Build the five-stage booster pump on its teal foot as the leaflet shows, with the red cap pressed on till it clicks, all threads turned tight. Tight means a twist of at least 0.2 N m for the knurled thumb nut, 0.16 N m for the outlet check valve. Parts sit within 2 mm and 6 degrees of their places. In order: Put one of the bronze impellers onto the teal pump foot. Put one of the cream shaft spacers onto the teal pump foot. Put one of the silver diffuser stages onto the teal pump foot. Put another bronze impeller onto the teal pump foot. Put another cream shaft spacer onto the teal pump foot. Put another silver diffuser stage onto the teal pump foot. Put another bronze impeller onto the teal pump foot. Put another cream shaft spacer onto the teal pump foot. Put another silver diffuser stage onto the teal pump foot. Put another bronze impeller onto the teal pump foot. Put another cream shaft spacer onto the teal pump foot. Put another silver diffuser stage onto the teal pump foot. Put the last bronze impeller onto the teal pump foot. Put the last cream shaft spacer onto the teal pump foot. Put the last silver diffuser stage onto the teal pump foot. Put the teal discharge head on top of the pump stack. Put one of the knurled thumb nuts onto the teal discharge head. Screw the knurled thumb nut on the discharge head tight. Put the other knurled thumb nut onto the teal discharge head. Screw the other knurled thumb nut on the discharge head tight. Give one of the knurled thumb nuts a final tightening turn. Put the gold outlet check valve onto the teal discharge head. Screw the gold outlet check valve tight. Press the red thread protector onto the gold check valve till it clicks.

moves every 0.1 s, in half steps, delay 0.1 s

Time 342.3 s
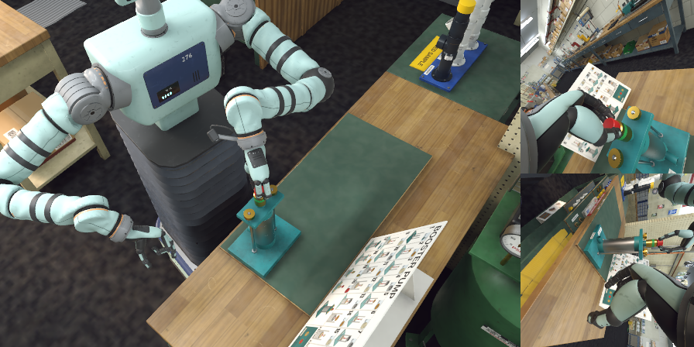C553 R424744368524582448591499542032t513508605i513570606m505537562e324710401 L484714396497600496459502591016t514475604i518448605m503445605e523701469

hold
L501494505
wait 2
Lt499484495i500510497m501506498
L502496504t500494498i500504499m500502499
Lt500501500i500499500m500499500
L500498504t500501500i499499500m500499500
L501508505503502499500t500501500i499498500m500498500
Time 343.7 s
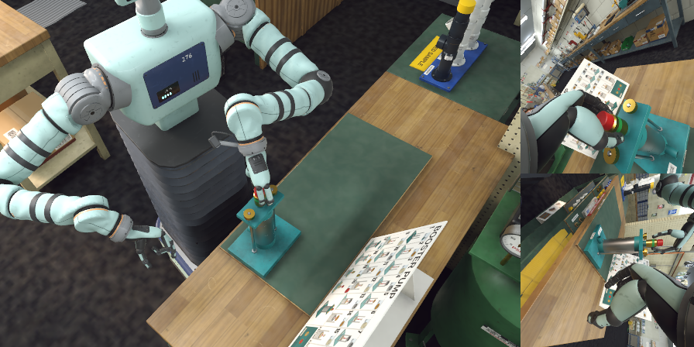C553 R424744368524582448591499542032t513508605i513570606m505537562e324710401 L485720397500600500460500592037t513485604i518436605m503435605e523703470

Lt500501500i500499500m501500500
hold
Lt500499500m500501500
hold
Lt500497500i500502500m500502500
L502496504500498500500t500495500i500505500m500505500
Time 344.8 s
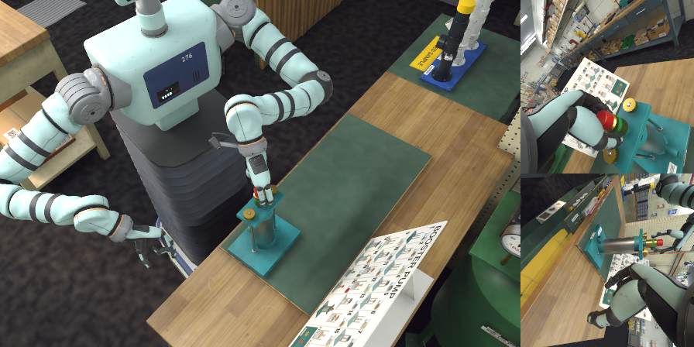C553 R424744368524582448591499542032t513508605i513570606m505537562e324710401 L485720397500600500459500591030t513482604i518440605m504441605e522703470

Lt500496500i500499500m500505500
Lm500505500
Lt500496500m500499500
Lt500495499i500504500m500502499
Lt501482495i500513497m500507497
L501498503500502500500t503471488i499520493m500513495
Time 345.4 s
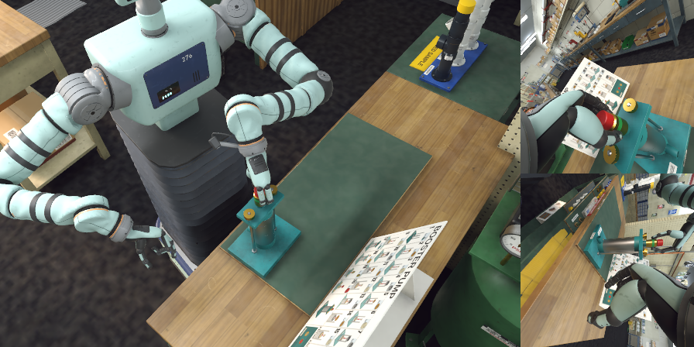C553 R424744368524582448591499542032t513508605i513570606m505537562e324710401 L485720397500600500459500591024t513479604i518440605m504443606e523703470

L501498503500514500500t502477491i499516495m500510496
L501496503499528502500t502478492
L501496503499536502500
L499496502500538500500t501476491i500516495m501509497
L498496503498538499500t499473489i500519494m501509496
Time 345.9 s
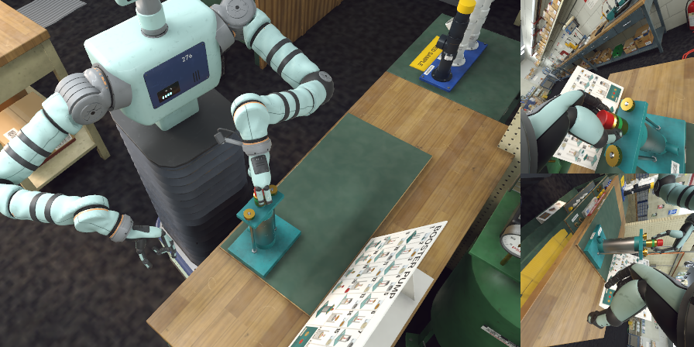C553 R424744368524582448591499542032t513508605i513570606m505537562e324710401 L486720397500600500472500596020t515477604i517442605m503446605e524706472

L498496503498536499500t498470487i500521493m501510496
L496496502499536502500t496469486i500523492
L496496502499536502500
L495496501500524500500t492470486e495512501
hold
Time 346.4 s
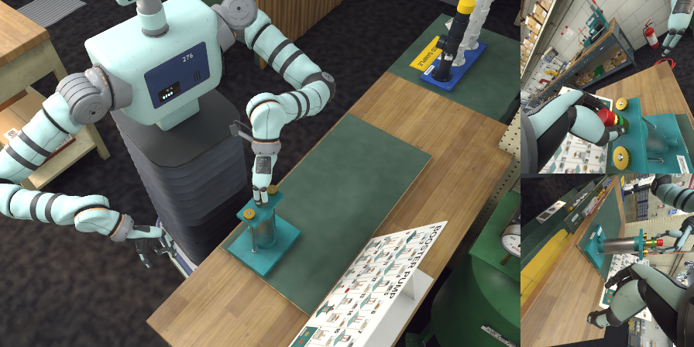C553 R424744368524582448591500542032t513508605i513570606m505537562e324710401 L486720397500600500509500600017t522475604i517441605m502449604e525709475

Lt489470486
L493496503
Lt493476490i500518494m502506497
Lt496492498i500506499m501502499
Lt500501500i500499500m500499500
Lt499501500i500499500
Lt499502500i500498500m500498500
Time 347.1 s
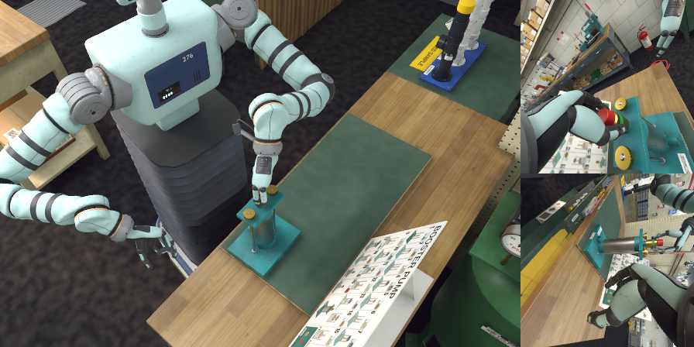C553 R424744368524582448591500542032t513508605i513570606m505537562e324710401 L486720396500600500512500599019t523476604i517440605m502449605e524710475

Lt499502500i500498500m500498500
Lt498506500i500495500m500493500
Lt495511501i500490500m500485500
Lt493515501i500485500m502482500
Lt493517501i500483500m502480500
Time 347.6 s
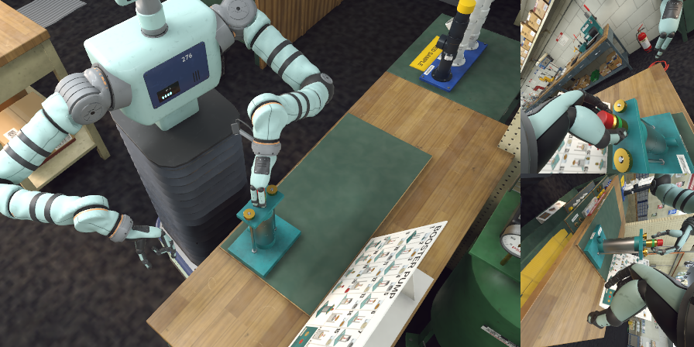C553 R424744368524582448591499542032t513508605i513570606m505537562e324710401 L485720396500600500513500599029t522481604i517436605m502442605e524710475

Lt495514500i500487500m501486500
Li500495500
Li500501500
hold
Lt499501500
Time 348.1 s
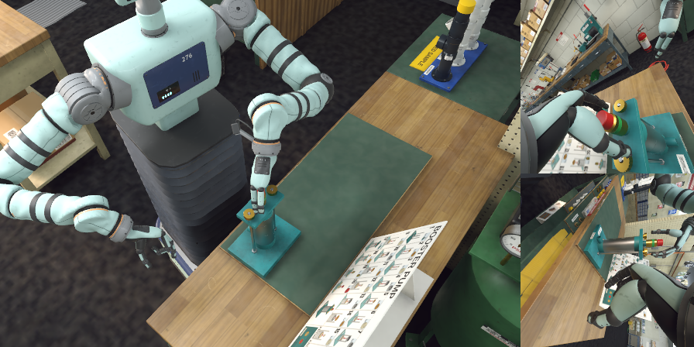C553 R424744368524582448591499542032t513508605i513570606m505537562e324710401 L485720396500600500513500599070t514502605i517419606m503419605e524710475

hold
L501494503
L501478503
L500458504
L500442507
L504438512
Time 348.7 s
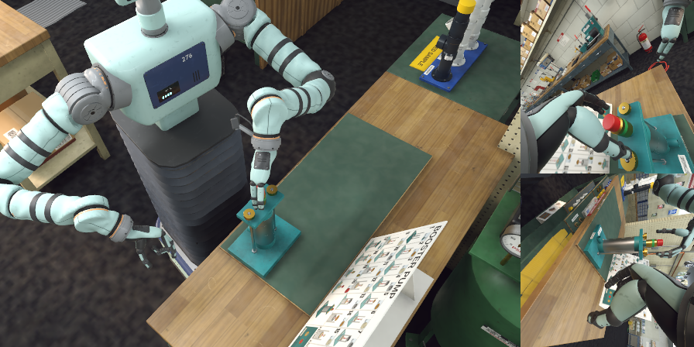C553 R424744368524582448591499542032t513508605i513570606m505537562e324710401 L486714397500600500513500599070t513502605i517419606m503419605e525707474

L521450536
L540466561e539488544
L552476577e545498562
L554482586e546498572
L554484586502500501500e543496577
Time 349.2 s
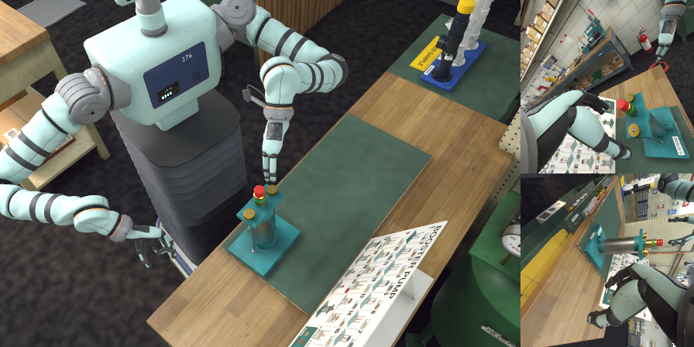C553 R424744368525582448591499542032t513508605i513570606m505537562e324710401 L494704410500600499513501599070t513502605i517419606m503419605e533700482

L552484580e537496575
L541488564
L528492547
L515494525
hold
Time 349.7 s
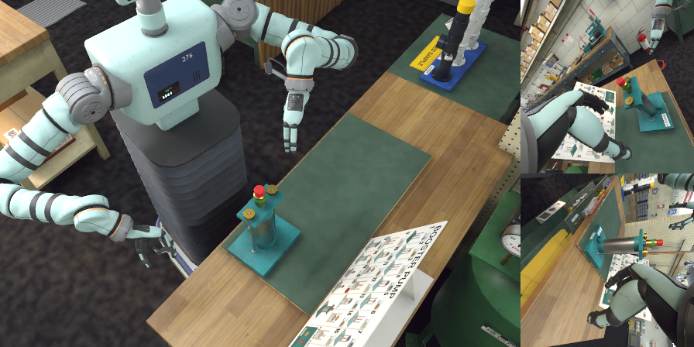C553 R424744368525582448591499542032t513508605i513570606m505537562e324710401 L505701427500600499513501599070t513502605i517419606m503419605e542699500

hold
hold
hold
hold
hold
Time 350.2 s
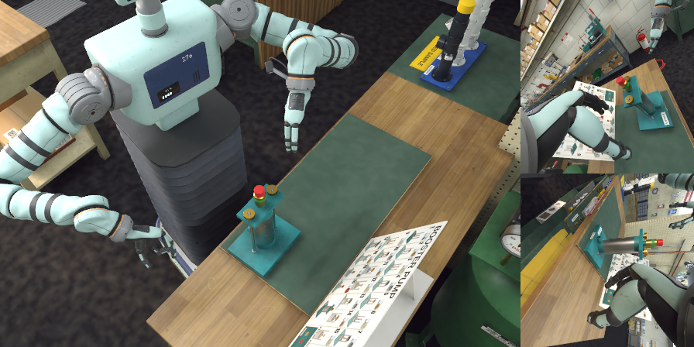C553 R424744368524582448591499542032t513508605i513570606m505537562e324710401 L506701427500600500513500599070t513502605i517419606m503419605e542699501

hold
hold
hold
hold
L500496504
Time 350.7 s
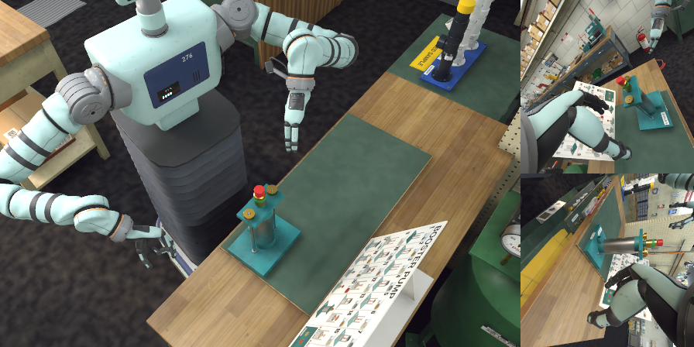C553 R424744368524582448591499542032t513508605i513570606m505537562e324710401 L506701427500600500513500599070t513502605i517419606m503419605e542699501

done
